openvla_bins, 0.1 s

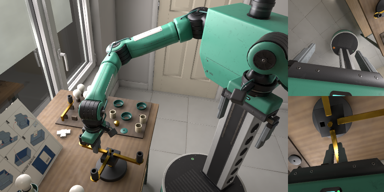R -196 218 922, -3 80 60, -33 56 -76, 11. L 245 80 569, -4 80 60, -54 -52 66, 110. Base. Camera 840, 4 -80 -60

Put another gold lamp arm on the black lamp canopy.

128 128 128 128 128 128 66 128 128 128 128 128 128 255 128 128 128
